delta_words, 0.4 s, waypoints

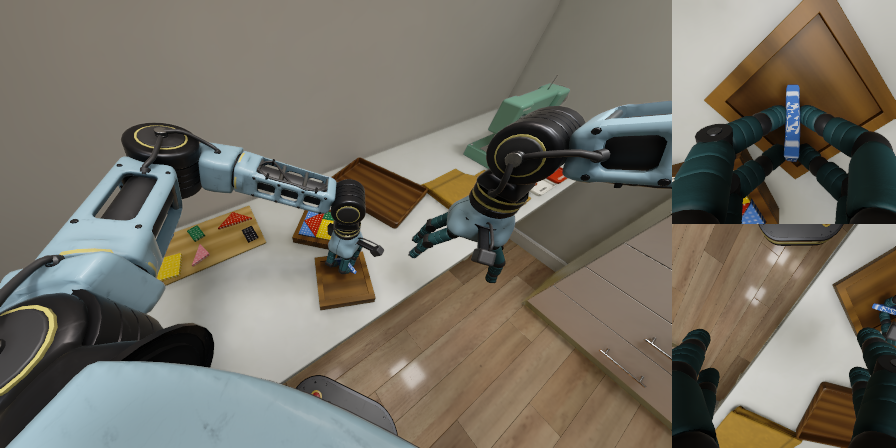R 213 351 219, 0 100 0, -92 0 38, 112, tips 19 -66 131, 19 66 131, -19 66 131, -19 -66 131. L 23 526 312, 0 100 0, -54 0 -84, 6, tips 19 18 130, 19 -4 129, -19 -4 129, -19 18 130. Base. Camera 597, 0 76 64, 100 0 0

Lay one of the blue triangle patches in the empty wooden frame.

R right 0 tipaway 0 L right 8 near 2 cw 3 close 6t500492498i500510495m500511494r500486494 B500500500
